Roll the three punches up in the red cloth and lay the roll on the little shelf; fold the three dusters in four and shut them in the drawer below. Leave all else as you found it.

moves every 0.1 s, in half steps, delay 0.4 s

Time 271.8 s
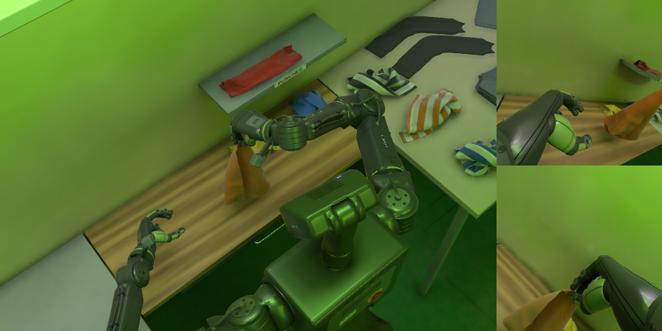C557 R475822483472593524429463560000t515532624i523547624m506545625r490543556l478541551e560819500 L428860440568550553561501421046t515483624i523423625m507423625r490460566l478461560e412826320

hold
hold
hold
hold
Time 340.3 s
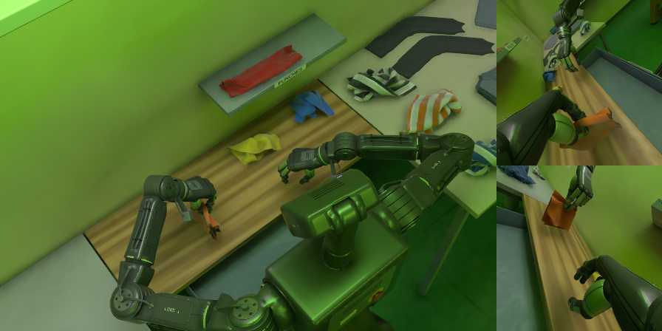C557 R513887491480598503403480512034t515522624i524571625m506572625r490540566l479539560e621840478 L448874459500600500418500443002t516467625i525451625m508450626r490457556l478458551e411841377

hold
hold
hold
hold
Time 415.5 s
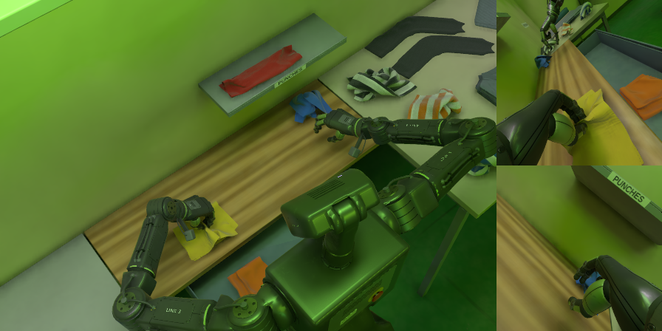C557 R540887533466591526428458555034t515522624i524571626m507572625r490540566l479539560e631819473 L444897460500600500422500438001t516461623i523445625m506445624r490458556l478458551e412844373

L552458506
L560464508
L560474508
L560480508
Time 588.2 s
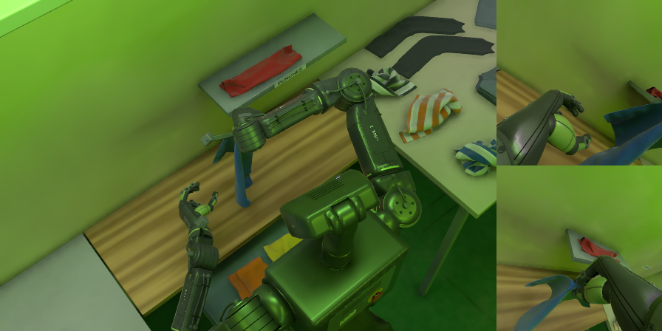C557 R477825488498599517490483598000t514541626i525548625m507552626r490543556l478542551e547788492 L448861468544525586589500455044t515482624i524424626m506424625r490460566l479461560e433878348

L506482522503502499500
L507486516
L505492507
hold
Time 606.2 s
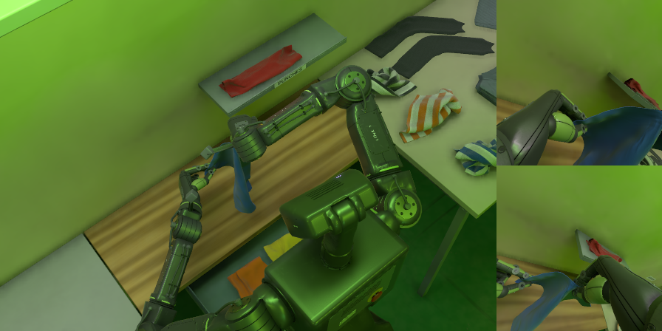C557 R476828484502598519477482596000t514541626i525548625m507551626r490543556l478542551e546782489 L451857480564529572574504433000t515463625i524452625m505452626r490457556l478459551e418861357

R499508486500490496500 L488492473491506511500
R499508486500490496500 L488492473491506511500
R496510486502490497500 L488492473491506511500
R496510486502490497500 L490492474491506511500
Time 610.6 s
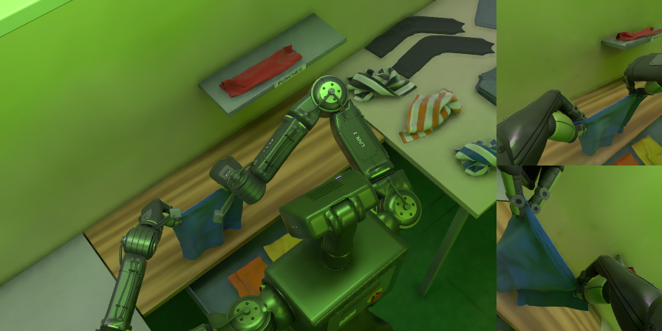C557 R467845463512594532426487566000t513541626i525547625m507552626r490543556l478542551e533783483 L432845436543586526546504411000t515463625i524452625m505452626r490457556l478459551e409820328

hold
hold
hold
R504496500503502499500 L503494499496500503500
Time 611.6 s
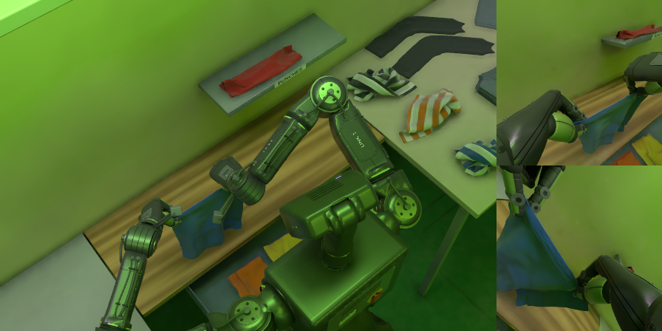C557 R467845462514593534427486567000t513541626i525547625m507552626r490543556l478542551e530782481 L432844435542588522546500411000t515463625i524452625m505452626r490457556l478459551e408820331

R513496485513508493500e475480463 L510494494478498506500e493482537
R513496485513510493500e473492471 L511494492478498506500
R514498483512510495500e471506479 L511494492478498506500
R514500483512508495500e471514482 L511498492478498506500
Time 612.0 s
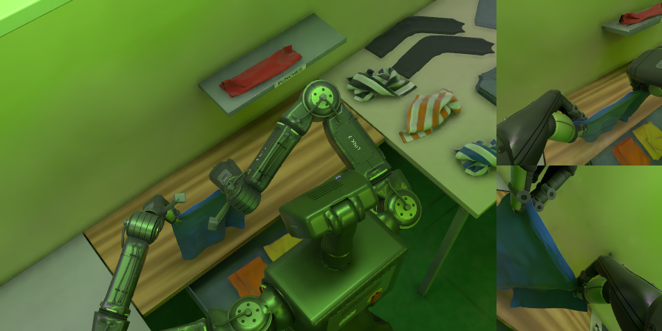C557 R468844461520589541432483571000t513541626i525547625m507552626r490543556l478542551e525779475 L433843435538592508548488413000t515463625i524452625m505452626r490457556l478459551e406818340

R515500481510508494500e473516483 L514498492478498506500
R521500475 L516496488478498506500
R528502467503502499500 L515496486478500506500
R534504464 L520498481481500505500
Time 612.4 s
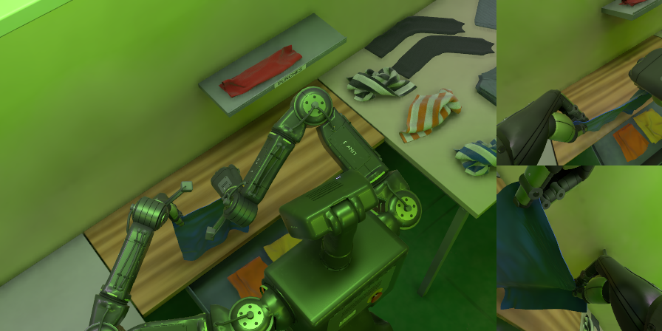C557 R471843457527584547436479574000t513541626i525547625m507552626r490543556l478542551e519779470 L435843433535594494550476417000t515462625i524452625m505452626r490457556l478459551e405814348

R533508466e487496481 L524500474486498504500
R524512474e489496482 L531504460
R516516484e488504489 L537510450
R510526490e487514495 L529520461
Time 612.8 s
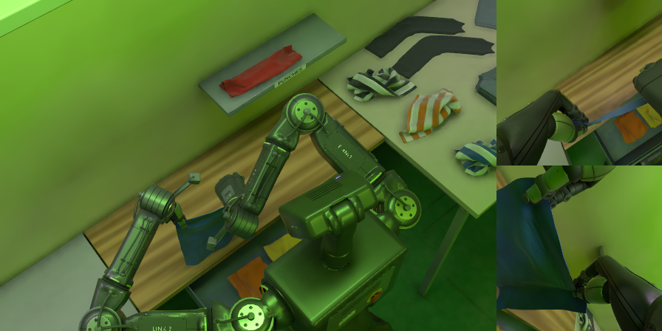C557 R475844452530582549438478575000t514541626i525547625m507552626r490543556l478542551e516781467 L437843430531593479552465422000t515462625i524452625m505452626r490457556l478459551e404812355

R507534495 L518530480
R506540501 L511540492
R504538500 L506546497
R504534500e486528501 L504544497
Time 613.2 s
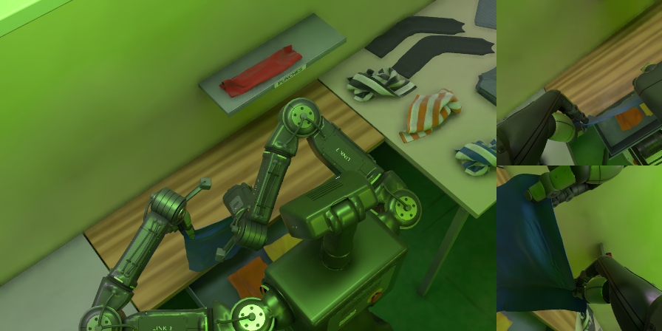C557 R479847446530582550438477575000t514541626i525547625m507552626r490543556l478542551e513781464 L444845421530592476553463424000t515462625i525452625m505452626r490457556l478459551e404812351

R504524500e490528506 L502534497
R504514500 L504518497
hold
hold
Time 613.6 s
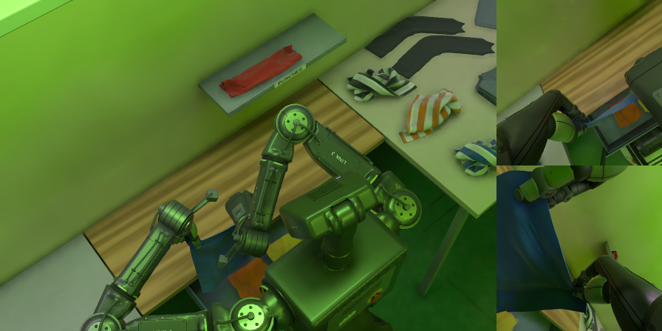C557 R480855446530582549438478575000t514541626i525547625m507552626r490543556l478542551e510786464 L445854420530592475553462424000t515462625i525452625m505452626r490457556l478459551e404816349

hold
hold
hold
hold
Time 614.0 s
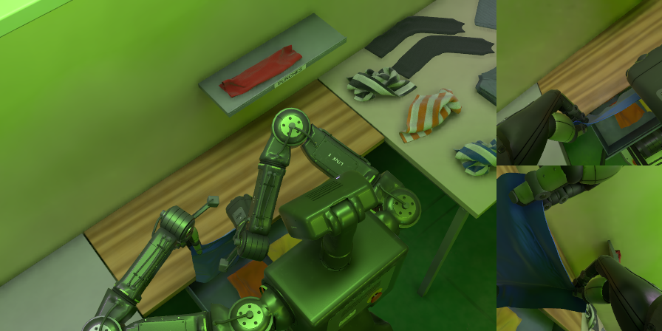C557 R480858446530582549438478575000t514541626i525547625m507552626r490543556l478542551e509789464 L445857419530592476553462424000t515462625i525452625m505452626r490457556l478459551e404817348

hold
hold
hold
hold
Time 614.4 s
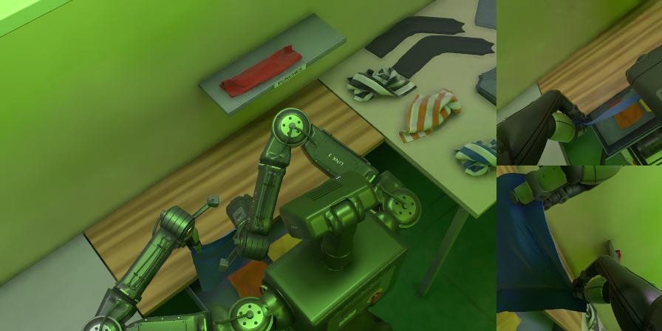C557 R480858446530582549438478575000t514541626i525547625m507552626r490543556l478542551e509789464 L445857420530592476553463424000t515462625i525452625m505452626r490457556l478459551e404817348

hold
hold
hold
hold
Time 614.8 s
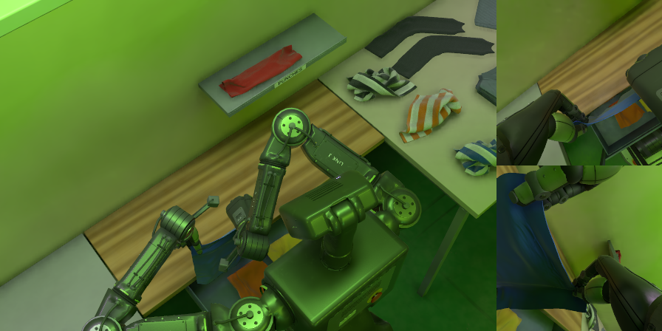C557 R480858446530582549438478575000t514541626i525547625m507552626r490543556l478542551e509789464 L445857419530592476553463424000t515462625i525452625m505452626r490457556l478459551e404817348

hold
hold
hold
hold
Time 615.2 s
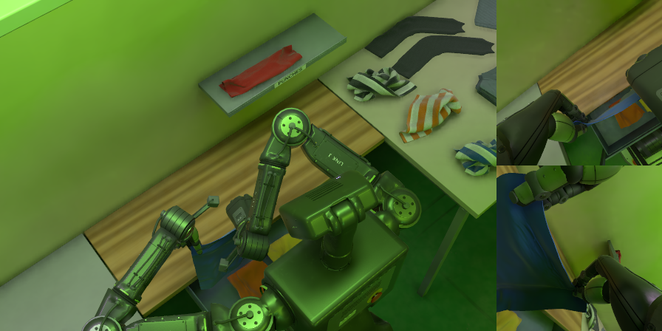C557 R480858446530582549438478575000t514541626i525547625m507552626r490543556l478542551e509789464 L445857419530592476553463424000t515462625i525452625m505452626r490457556l478459551e404817348

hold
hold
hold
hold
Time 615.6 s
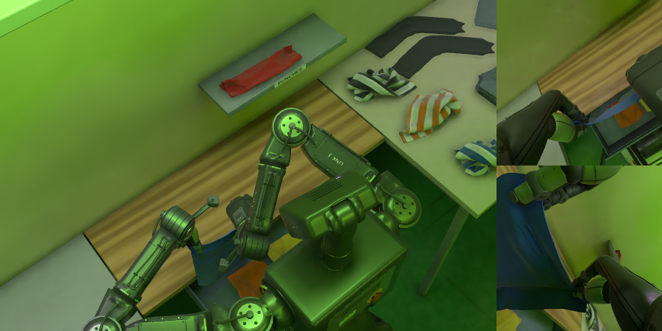C557 R480858446530582549438478575000t514541626i525547625m507552626r490543556l478542551e509789464 L445857419530592476553463424000t515462625i525452625m505452626r490457556l478459551e404817348

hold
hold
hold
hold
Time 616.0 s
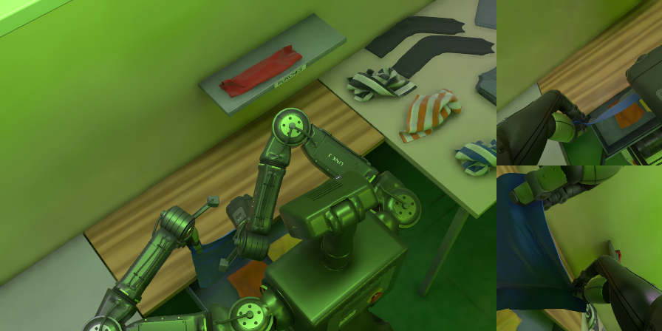C557 R480858446530582549438478575000t514541626i525547625m507552626r490543556l478542551e509789464 L445857419530592476553463424000t515462625i525452625m505452626r490457556l478459551e404817348

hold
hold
R501510503 L501512503
R498524508501500503500e493526505 L497526505
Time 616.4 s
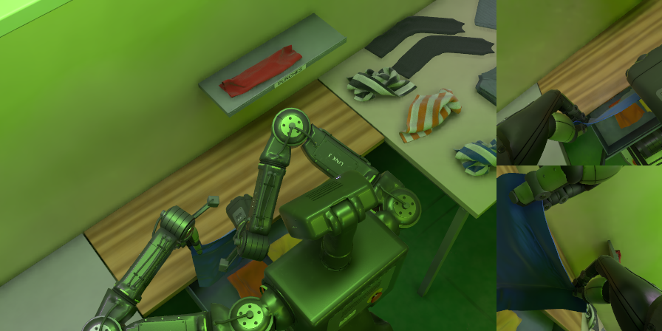C557 R480858446530582549438478575000t514541626i525547625m507552626r490543556l478542551e509789464 L445857419530592476553463424000t515462625i525452625m505452626r490457556l478459551e404817348

R495536513e493536512 L492536509501500498500
R490540517500498504500e496540516 L489540515
R485538523e499540518 L486540520503500499500
R482534529501500503500e500540516 L484536525
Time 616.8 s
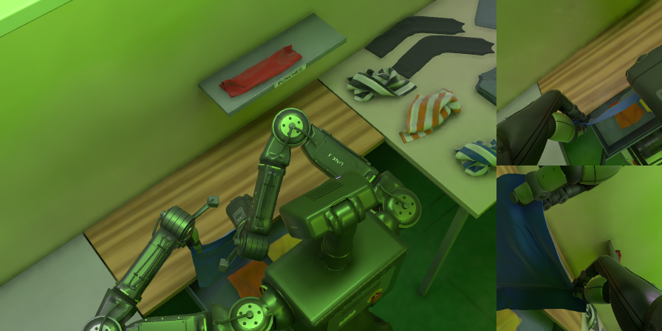C557 R479859446530582549438477575000t514541626i525547625m507552626r490543556l478542551e509791465 L445859420530592475553462424000t515462625i525452625m505452626r490457556l478459551e404818348

R480532532502500501500e504540521 L481532530503500502500
R479530534e508538523 L477528533
R478528536503500504500e510540524 L476526535503500502500
R476526535e508540518 L476526535503500502500
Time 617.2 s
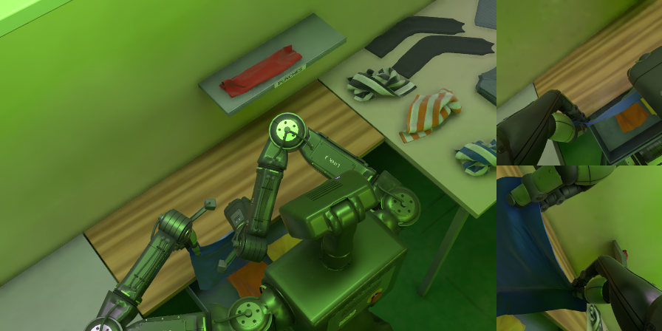C557 R476867450528582550438476575000t514541626i525547625m507552626r490543556l478542551e508799468 L442868423531592476553462424000t515462625i525452625m505452626r490457556l478459551e405822349

R475524536503500502500e510544519 L474524534503500502500
R475524536503498502500e511540518 L475524532503500502500
R477522537503498504500e510542515 L476522535505500503500
R477524537503498504500e510540515 L476522535
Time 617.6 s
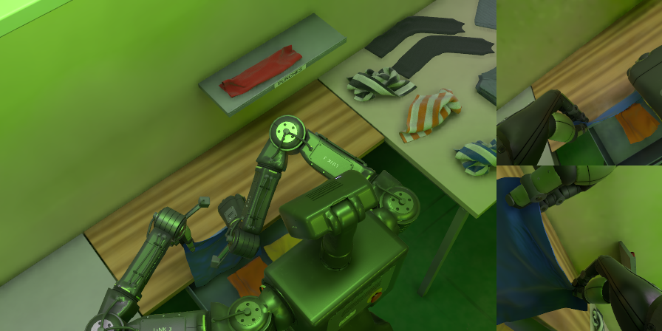C557 R471874457527582551439474575000t514541626i525547625m507552626r490543556l478542551e509808472 L437874431530593478553464423000t515462625i525452625m505452626r490457556l478459551e405825353

R474522538504500505500e512540511 L475518536504500505500e499506511
R474524538e512542511 L476522535
R475518536503500502500e511540509 L475516536505500503500
R475520536503498504500e510542506 L476520535
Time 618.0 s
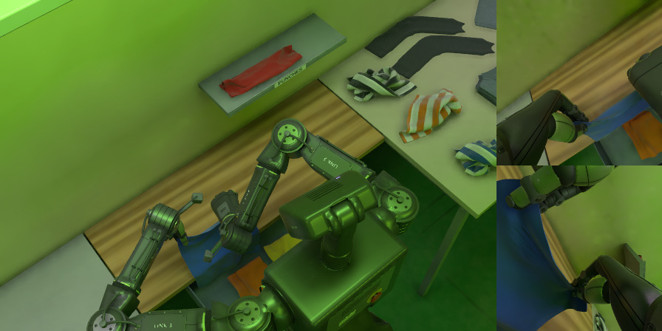C557 R465879465526581552439472574000t514541626i525547625m507552626r490543556l478542551e512816475 L431879438529593480553466422000t515462625i524452625m505452626r490457556l478459551e405827357

R474520538504498505500e512536507 L474518534503500504500
R476520539e510538503 L473518535504500505500
R474520538504500505500e509540500 L475518536505500503500
R474518538e506540497 L475516536
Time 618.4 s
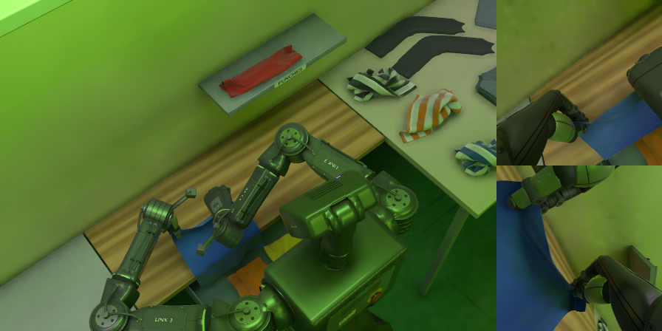C557 R459884472525580554439470574000t514541626i525547625m507552626r490543556l478542551e514825477 L425884446528594482554469421000t515462625i524452625m505452626r490457556l478459551e406829362

R474518538505498503500e508534498 L475516536503500502500
R474518538e507536495 L475516536504500505500
R475518536503500504500e505536491 L476516535504498505500
R476516539504500505500e503532490 L475514536505498503500
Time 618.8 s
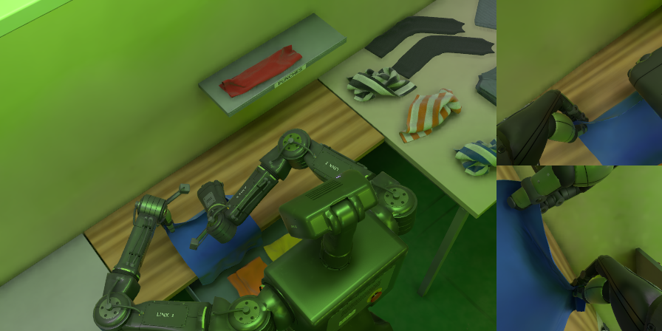C557 R453888480523580556440466573000t514541626i525547625m507552626r490543556l478542551e516833477 L419889454526595484554472421000t515462625i524452625m505452626r490457556l478459551e407831367

R474516538e502534488 L473516535505500503500
R472516537503498504500e500534484 L473514535505500503500
R475516536503500504500e496530482 L475514536504500505500
R475514536e496528479 L475514536504500505500
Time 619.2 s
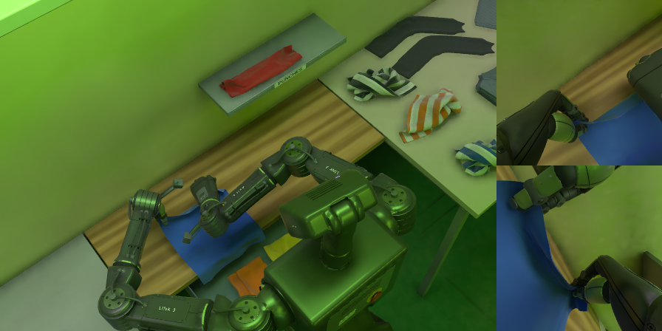C557 R447892488522579557441464572000t514541626i525547625m507552626r490543556l478542551e516840475 L413893462524596486555475420000t515462625i524452625m505452626r490457556l478459551e408833373

R477512533503498502500e494526478 L477512533
R479510529e494522478 L480508528503500502500
R486508522503498504500e492518482 L486508522503500502500
R491506516e494514485 L491504516
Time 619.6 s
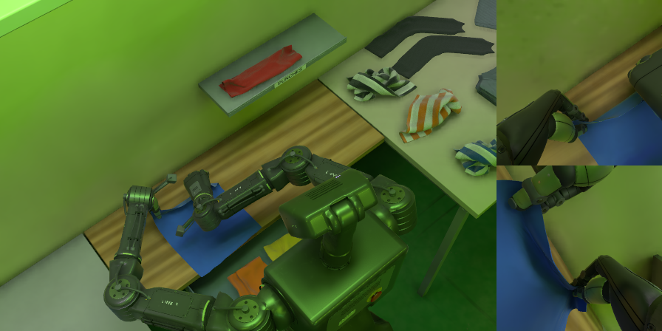C557 R441896496521578559441462572000t514541626i525547625m507552626r490543556l478542551e516846472 L406897470522597489555478420000t515462625i524452625m505452626r490457556l478459551e411835380

R497500510502500501500 L498500508
L501498503501500503500
hold
L503496499502500501500
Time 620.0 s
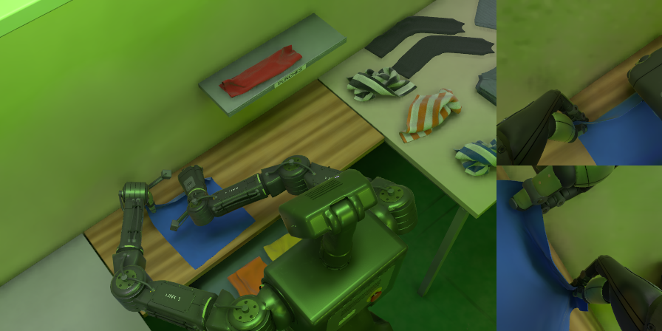C557 R436899502520578560441460571000t514541626i525547625m507552626r490543556l478542551e515850468 L402899476522597491555480419000t515462625i524452625m505452626r490457556l478459551e413836385

hold
hold
hold
hold
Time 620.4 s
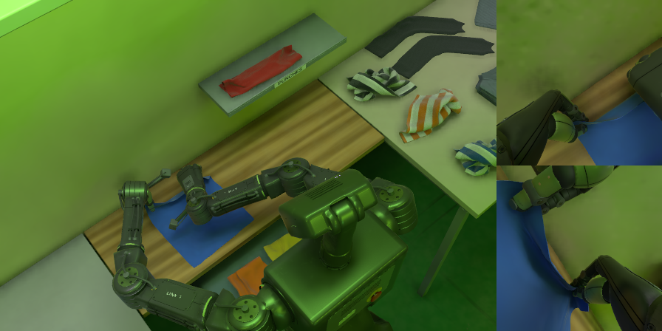C557 R436899503520577560441460570000t514541626i525547625m507552626r490543556l478542551e515850468 L401900476521597491555481419000t515462625i524452625m505452626r490457556l478459551e413836385

hold
hold
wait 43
R508482493501498507500 L508482493502500501500
R513466489500496512500 L512468486505502503500
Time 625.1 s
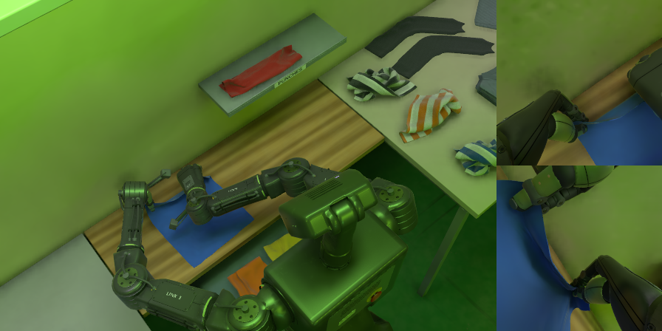C557 R436899503520577560441460570000t514541626i525547625m507552626r490543556l478542551e515850468 L401900476521597492556481419000t515462625i524452625m505452626r490457556l478459551e413836385

R517460486499494513500 L514462483507504504500
R520464484499494513500 L520466481506504501500
R521470482500496512500 L521472480506504501500
R521476482500496512500 L519478479508504502500
R522482481500496512500 L521484475510504503500
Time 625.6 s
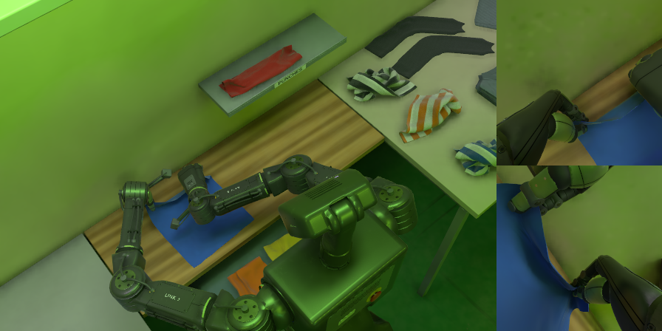C557 R437895501514578561442457569000t514541626i525547625m507552626r490543556l478542551e519849473 L402896475519598494555484418000t515462625i524452625m505452626r490457556l478459551e411835381

R524488477499496513500 L525488473510506503500
R529492473500496512500 L529490468511506504500
R531494469500496512500e524506514 L532492468513506505500
R534494469500496512500e524504514 L534494464515508506500
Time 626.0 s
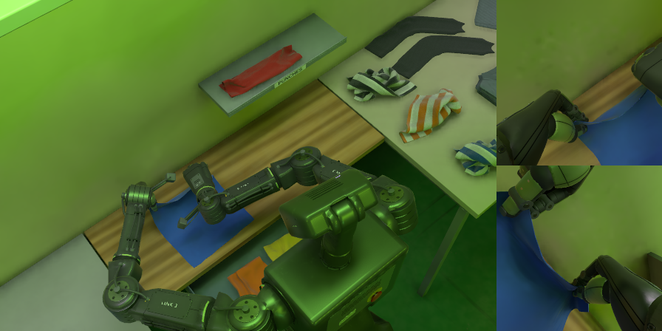C557 R441889498504579561444451567000t514541626i525547625m507552626r490543556l478542551e525850478 L406890471518598499553489416000t515462625i524452625m505452626r490457556l478459551e408834373

R535494467500496512500 L536494461513508505500
R536496465499496511500 L537496459514508503500
R536496465499496511500 L536496461516508504500
R535498467500496509500 L533498461515508506500
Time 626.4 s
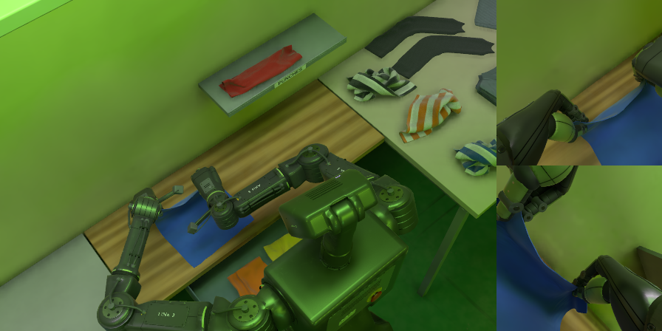C557 R446888491495579561446446565000t514541626i525547625m507552626r490543556l478542551e530851481 L412889464514599507549499413000t515462625i524452625m505452626r490457556l478459551e407835362

R531500469501496510500 L531500465515508506500
R530506471501496507500e512510502 L530506467518510505500
R530512471499498506500e510510499 L530512467518510505500e508506454
R529516473500498504500 L530518467518510505500
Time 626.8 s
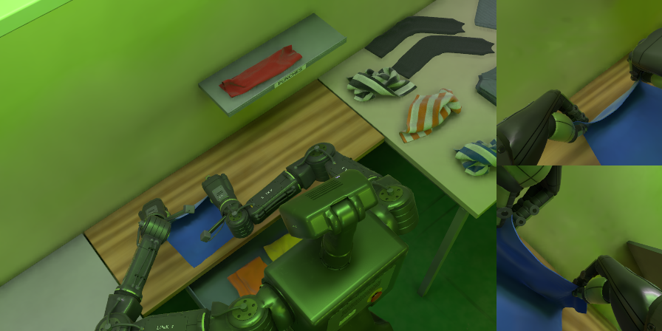C557 R453887484486578560449442563000t514541626i525547625m507551626r490543556l478542551e536854482 L419888456511598518544511411000t515462625i524452625m505452626r490457556l478459551e407836350

R527520472500498504500 L529522468519508506500
R527524472500498504500 L529526468518508508500
R526524474501498507500 L527526469517510507500
R525524475 L526526471518510505500
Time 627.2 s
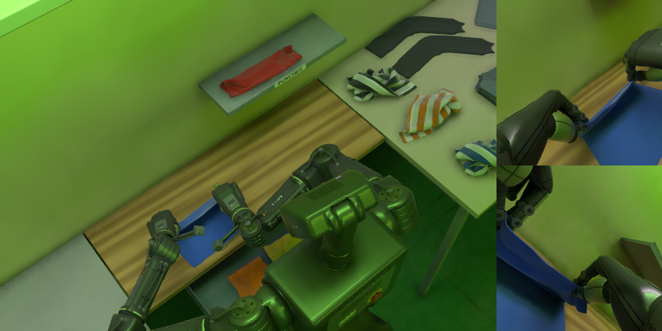C557 R458889478481578560450439562000t514541626i525547625m507551626r490543556l478542551e539857482 L425890449508595529537524410000t515463625i524452625m505452626r490457556l478459551e408838340

R523522479500500504500 L524524474518508505500
R521524480 L523524476515506506500
R521524480501500503500 L520526477513506505500
R520526481501498503500e519530483 L519528479511506504500
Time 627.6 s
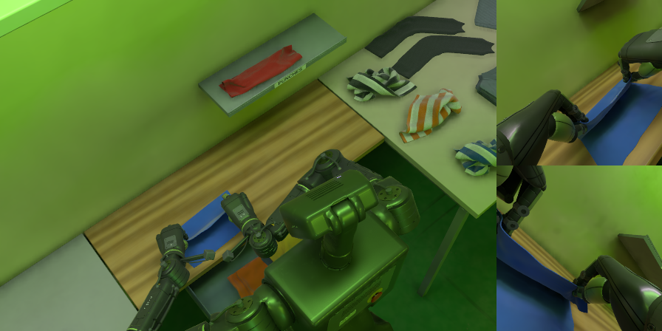C557 R464895472476577560452437561000t514541626i525547625m507551626r490543556l478542551e541862480 L430896443506591541529538412000t515463625i524452625m505452626r490457556l478459551e412843331

R516524484e525536480 L518526480511506504500
R512514491e518524485 L513516489
hold
hold
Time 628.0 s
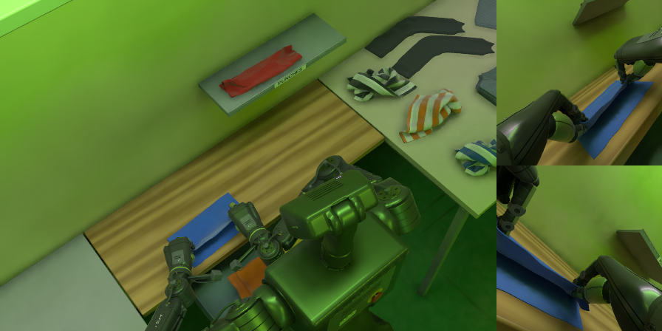C557 R468900467475576560453436561000t514541626i525547625m507551626r490543556l478542551e544867477 L435901438505586550523548415000t515463625i524452625m505452626r490457556l478459551e418849324

hold
hold
hold
hold
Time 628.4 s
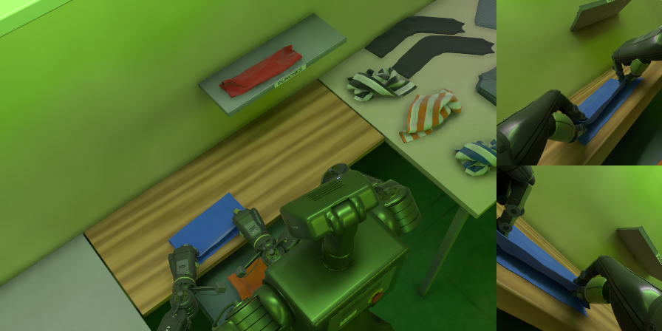C557 R469903466474576560453436561000t514541626i525547625m507551626r490543556l478542551e546870475 L437904436505584554520552417000t515463625i524452625m505452626r490457556l478459551e420851322

R502494501t503516494i497496498m499494496r500500501 L500494500t502485495i498505498m500506497r500500501
R501490503t502503498i500506501m499504499r500499502l500499501e506508497 L499490502t501497498i500495501m501494499r500501504l500501501
R500490504t502488499i500519502m499515500r500499505l501498506e510510494 L501488503t500509499i500482501m501485500r500502508l501502506
R500490504t502483499i500520501m500516499r500498505l500498505e509510496 L501488503t500514499i501480501m501482500r500501506l501502507
Rt501483499i499518499m500514500l500499503 Lt500515500i500482499m501483500r500500503
